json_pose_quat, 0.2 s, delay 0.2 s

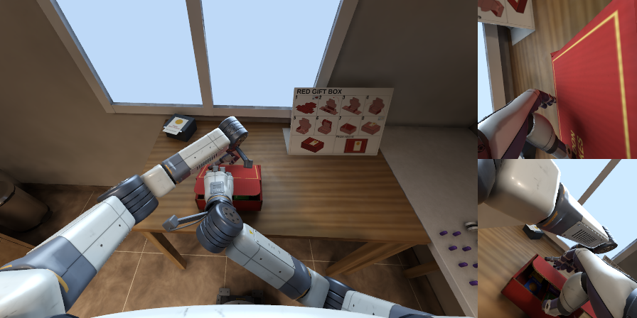R 442 74 186, 38 5 -92, 92 12 38, 71, tips 15 4 124, 21 90 125, 4 90 125, -13 91 122, -27 92 108. L 611 68 100, -4 62 -79, -62 60 50, 96, tips 15 12 123, 21 -104 125, 4 -106 125, -13 -106 121, -28 -103 103. Base. Head 0 50. Camera 129 0 708, 64 0 -77, 0 -100 0
{"right": {"position": [0.442, 0.074, 0.186], "rotation": [0.127, 0.649, 0.736, 0.147], "gripper": 0.071, "thumb": [0.015, 0.004, 0.124], "index": [0.021, 0.090, 0.125], "middle": [0.004, 0.090, 0.125], "ring": [-0.013, 0.091, 0.122], "little": [-0.027, 0.092, 0.108]}, "left": {"position": [0.611, 0.068, 0.100], "rotation": [0.090, -0.317, 0.890, 0.314], "gripper": 0.096, "thumb": [0.015, 0.012, 0.123], "index": [0.021, -0.104, 0.125], "middle": [0.004, -0.106, 0.125], "ring": [-0.013, -0.106, 0.121], "little": [-0.028, -0.103, 0.103]}, "base": [0.000, 0.000, 0.000], "head": [0.000, 0.872]}

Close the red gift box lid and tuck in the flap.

{"right": {"position": [0.360, 0.057, 0.175], "rotation": [0.075, 0.661, 0.742, 0.090], "thumb": [0.015, 0.004, 0.125]}, "left": {"position": [0.610, 0.068, 0.101], "rotation": [0.091, -0.317, 0.890, 0.314], "index": [0.021, -0.106, 0.125], "ring": [-0.013, -0.107, 0.121], "little": [-0.028, -0.104, 0.102]}}
